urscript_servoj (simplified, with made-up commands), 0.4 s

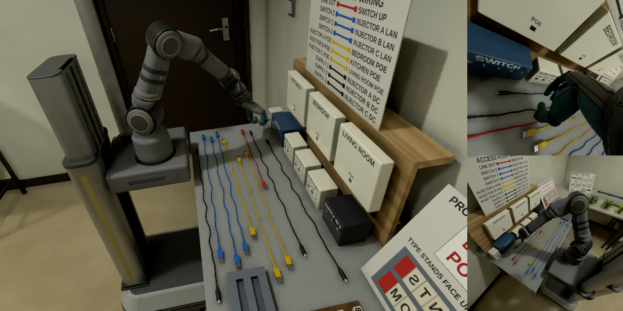R joints 18 20 43 121 -69 47 115, 468 77 870, 2 5 -100, 76 -65 -2, 8, tips 14 25 91, 15 55 92, 5 36 62. Torso joints 495. Base. Camera 232 -929 1455, 10 81 -58, 98 -17 -7
servoj([0.3068, 0.3448, 0.7468, 2.1148, -1.2087, 0.8157, 2.0047])
rq_move(229)
set_thumb([0.014, 0.025, 0.091])
set_index([0.015, 0.055, 0.092])
set_middle([0.005, 0.036, 0.062])
set_torso([0.495])
set_base([0.000, 0.000, 0.0000])

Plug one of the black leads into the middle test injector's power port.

servoj([0.3669, 0.4243, 0.6841, 2.1176, -1.5212, 0.4243, 1.8441])
set_thumb([0.014, 0.024, 0.091])
set_middle([0.004, 0.037, 0.062])
set_base([0.000, 0.000, -0.0001])
